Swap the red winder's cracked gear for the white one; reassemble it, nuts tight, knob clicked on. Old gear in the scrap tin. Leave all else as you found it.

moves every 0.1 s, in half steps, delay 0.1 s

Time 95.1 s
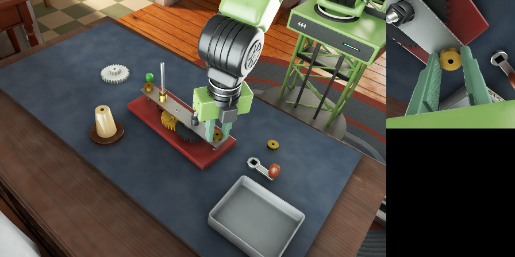C547 R520637370500600500593500536027e570496439

R500498500500418500500
R500498500500418500500
R500498500500418500500
R500498500500418500500
R500498500500418500500
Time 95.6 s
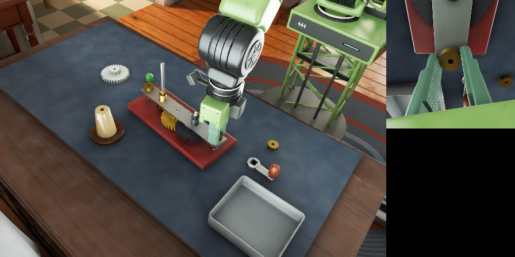C547 R520637370500600500541500591027e570496439

R500498500500418500500
R500498500500420500500
R500498500500420500500
R500498500500418500500
R500498500500418500500
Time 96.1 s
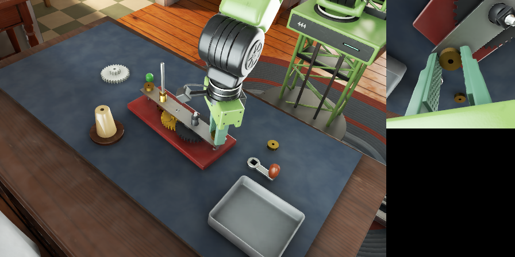C547 R520637370500600500467500594027e570496439

R500498500500440500500
R500498500500472500500
hold
hold
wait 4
R500496500500534500510
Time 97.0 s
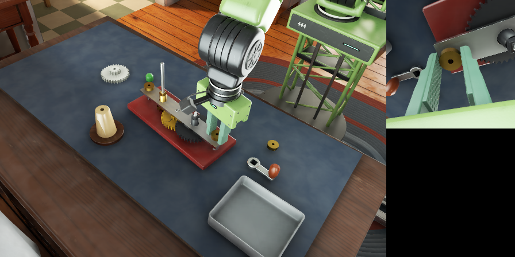C547 R520637370500600500436500577027e570496439

R500496500500570500506
R500498500500582500500
R500502500500582500500
R500502500500582500500
R500500500500580500500
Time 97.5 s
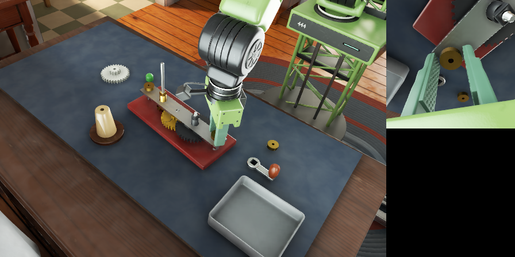C547 R520637370500600500487500599033e570495439

R500500500500580500500
R500500500500582500500
R500500500500582500500
R500500500500582500500
R500500500500582500500
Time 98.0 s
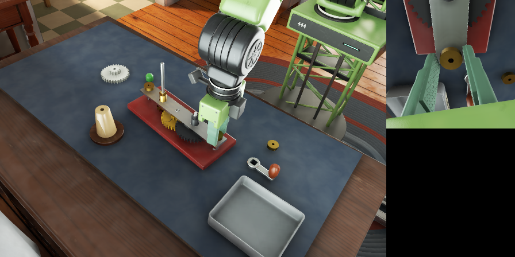C547 R520637370500600500559500581033e570495439

R500500500500582500500
R500500500500582500500
R502500500500580500500
R500500500500580500500
R500500500500582500500
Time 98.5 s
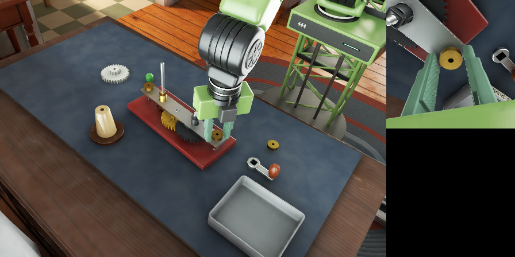C547 R520637370500600500597500524033e570495439

R500500500500582500500
R500500500500582500500
R500500500500582500500
R500500500500582500500
R500500500500582500500
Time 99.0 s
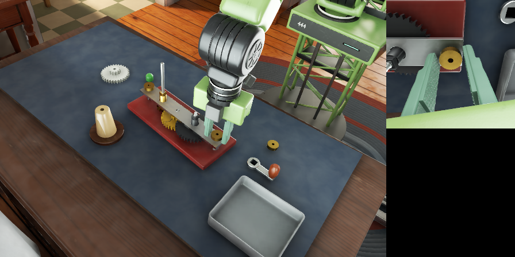C547 R520637370500600500582500443033e570495439

R500500500500582500500
R500500500500580500500
R500500500500580500500
R500500500500582500500
R500500500500582500500
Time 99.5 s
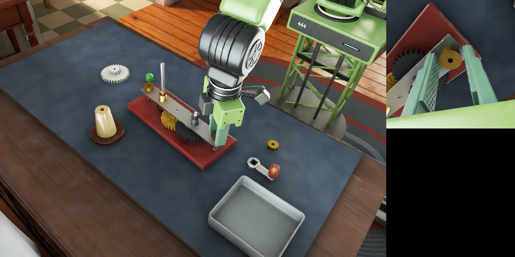C547 R520637370500600500520500402033e570495439

R500500500500582500500
R500500500500582500500
R500500500500582500500
R500500500500580500500
R500500500500580500500
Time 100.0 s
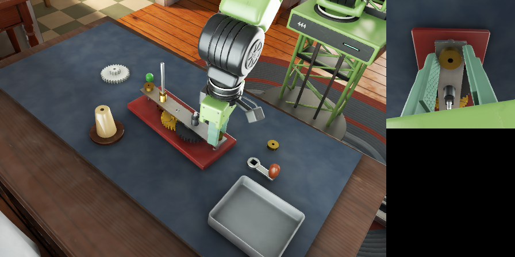C547 R520637370500600500445500416033e570496439

R500500500500582500500
R500500500500582500500
R500500500500582500500
R500500500500562500467
R500500500500500500500
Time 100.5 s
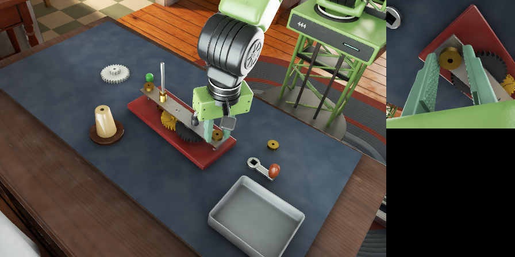C547 R520637370500600500402501478033e570496439

R500500500500444500500
R500500500500420500500
R500500500500416500500
R500500500500418500500
R500500500500418500500
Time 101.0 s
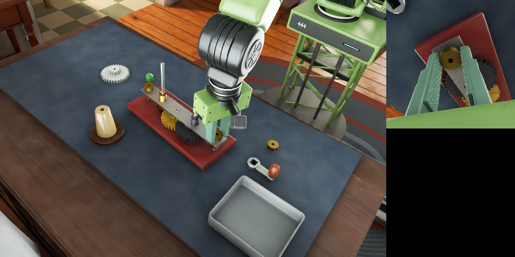C547 R520637370500600500419500441027e570496439

R500500500500418500500
R500500500500418500500
R500500500500418500500
R500500500500418500500
R500500500500418500500
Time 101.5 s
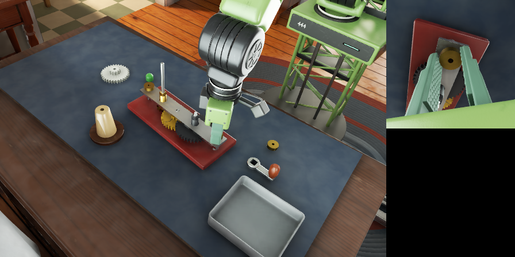C547 R520637370500600500484500401027e570495439

R500500500500420500500
R500500500500420500500
R500500500500418500500
R500500500500418500500
R500500500500418498500
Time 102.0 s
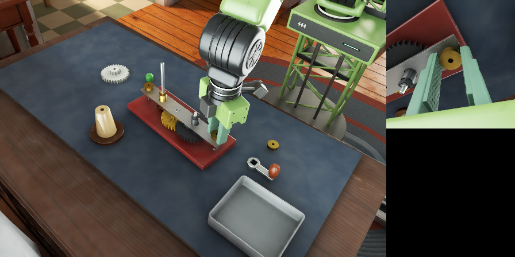C547 R520637370500600500557500418027e570495439

R500500500500418498500
R500500500500418500500
R500500500498418500500
R500500500498418500500
R500500500500418500500
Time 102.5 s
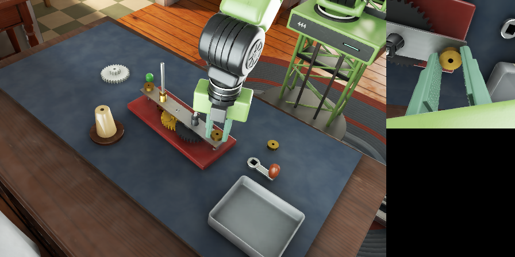C547 R520637370500600500598500480027e570495439

R500500500500418500500
R500500500500418500500
R500500500500418500500
R500500500500418500500
R500500500500420500500
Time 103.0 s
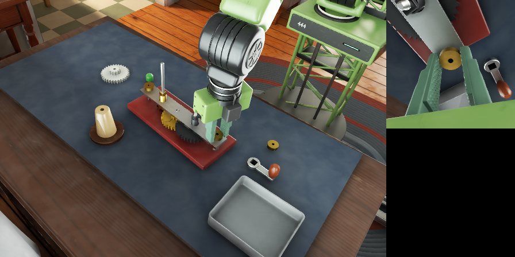C547 R520637370500600500584500555027e570495439

R500500500500420500500
R500500500500418500500
R500500500500418500500
R500500500500418500500
R500500500500418500500
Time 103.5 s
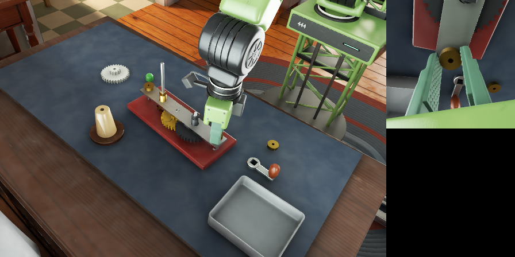C547 R520637370500600500523500597027e570495439

R500500500500418500500
R500500500500418500500
R500500500500418500500
R500498500500434500500
R500496500500466500500
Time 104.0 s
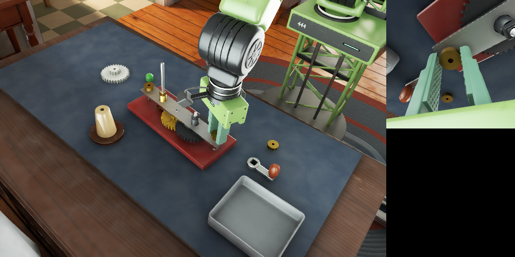C547 R520637370500600500448500585027e570495439

R500496500
hold
hold
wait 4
R500480498500502500500
R499460496500506500500
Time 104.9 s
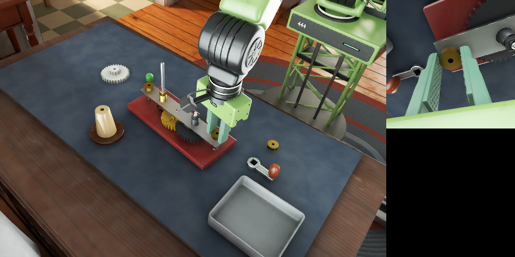C547 R520636370500600500436500577027e570495439

R495458485500520500500
R488474471500536500500
R482494460500550500500
R477508452500560500500
R476520446500566500500
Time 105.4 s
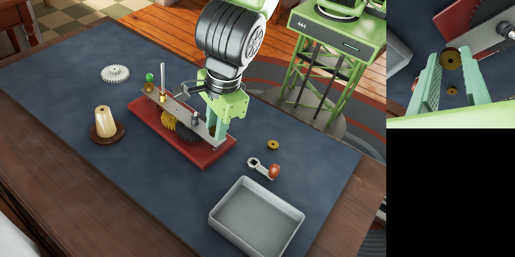C547 R517629364500600500457500590027e571495439

R475522442500570500500
R477518442500572500500
R475520444500572500500
R478522449500566502500
R481526455500556502500
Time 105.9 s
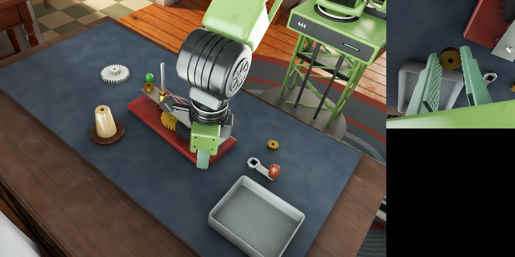C547 R510634349501600501521499598027e566508429

R488542469498538500500
R493558484498520500500
R497556495500508500500
R500546498
R500532500
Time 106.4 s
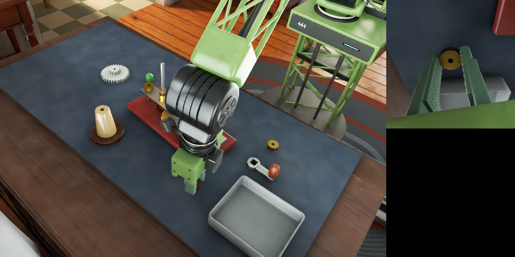C547 R507646342501600500550500586027e562520422

R500522500
R500510500
R500502500500500500510
R500502500500500500509
hold
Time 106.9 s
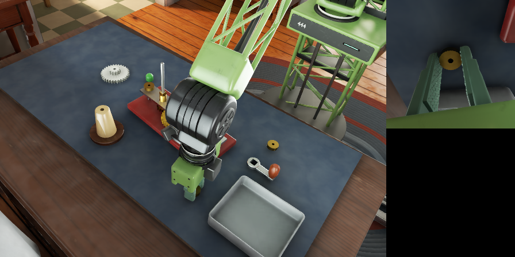C547 R507651342500600500550500586027e561522420

hold
R500498500
hold
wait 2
R500476500
R500452500
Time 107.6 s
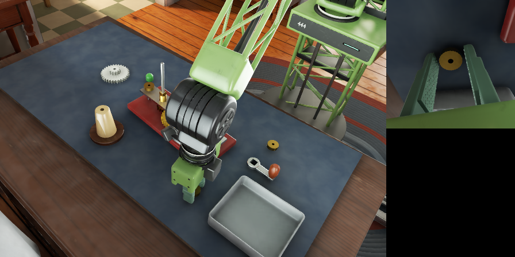C547 R507651342501600500550499586036e561522420

R500428500
R499422504500502500500
R491418523500512500500
R481424543500522500500
R470442565500532500500
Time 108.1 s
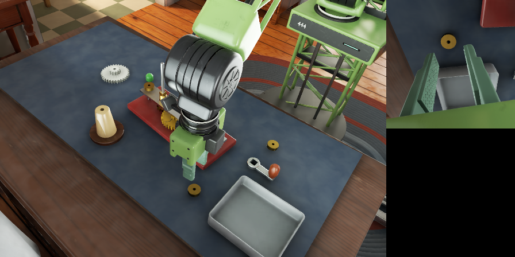C547 R506631345500600500555500583036e564512426

R463458582500540500500
R459466590500546500500
R459466592500546500500
R461464592502546500500
R461466592502546500500
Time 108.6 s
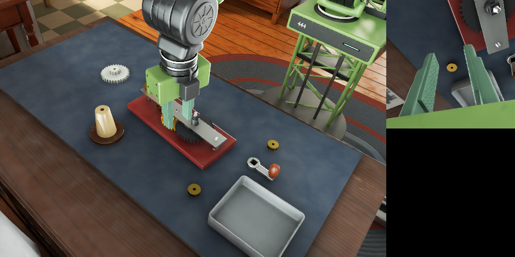C547 R496619368500600499583500556036e561498442

R459466590500546500500
R459464592500546498500
R459464592500546498500
R461466590502546500500
R462466586502544500500
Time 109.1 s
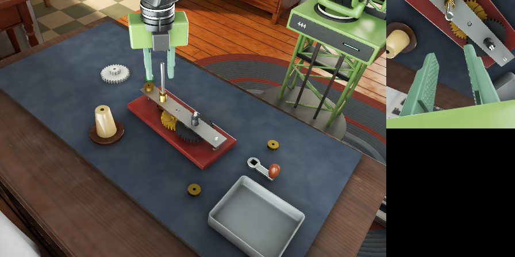C547 R485610393500600499599500515036e558488459

R465472581500540500500
R468490569500534500500
R477514554502526500500
R486548530502516500500
R493570513
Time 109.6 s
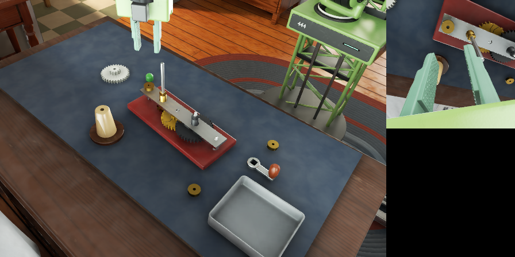C547 R477608412500600500599500483036e555482471

R500584502
R500582500
R502562500
R500544500
R500522498
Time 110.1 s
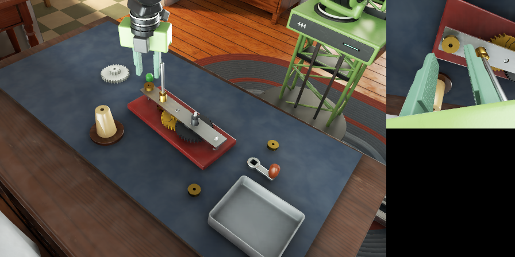C547 R477628413500600500598500482036e548490467

hold
hold
hold
hold
R500518500
R500536500
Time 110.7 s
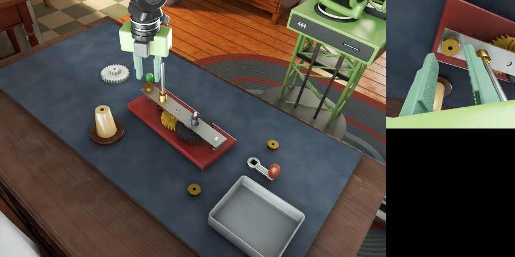C547 R477629412500600500598500482036e547491466

R498542500
R500532500
R500518500
R500508500
hold
